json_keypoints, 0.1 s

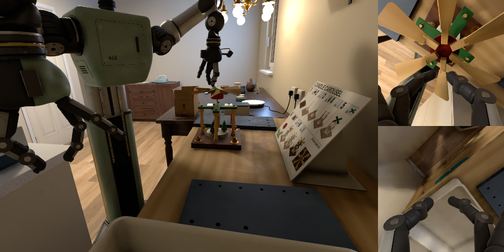R 522 -383 241, 0 2 -100, 10 99 2, 23, tips 0 -21 145, 23 102 129, 0 19 147, -23 102 129. L 360 271 285, -10 1 -99, 85 -52 -9, 16, tips 0 18 145, 23 -101 130, 0 -16 147, -23 -101 130. Base. Camera 867 -437 371, -64 70 -32, 74 67 -5
{"right": {"points": [522.5, -385.2, 360.5, 520.2, -404.6, 240.2, 524.6, -362.2, 240.8], "thumb": [0.0, -21.3, 145.2], "index": [23.0, 102.3, 129.4], "middle": [0.0, 19.1, 146.5], "ring": [-23.0, 102.3, 129.4]}, "left": {"points": [372.2, 269.4, 403.9, 375.7, 261.7, 282.8, 344.9, 280.4, 286.2], "thumb": [0.0, 17.9, 144.9], "index": [23.0, -101.2, 130.1], "middle": [0.0, -15.9, 146.6], "ring": [-23.0, -101.1, 130.4]}, "base": [0.0, 0.0, 0.000]}

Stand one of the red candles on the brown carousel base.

{"right": {"points": [522.0, -385.1, 360.8, 519.8, -404.5, 240.5, 524.1, -362.1, 241.2], "thumb": [0.0, -21.1, 145.8], "index": [23.0, 102.9, 129.5], "middle": [0.0, 18.6, 146.9], "ring": [-23.0, 103.0, 129.5]}, "left": {"points": [380.5, 272.9, 409.6, 384.7, 264.6, 288.5, 354.3, 284.7, 291.6], "thumb": [0.0, 18.2, 145.1], "index": [23.0, -102.4, 129.6], "middle": [0.0, -15.5, 146.3], "ring": [-23.0, -101.9, 129.8]}}
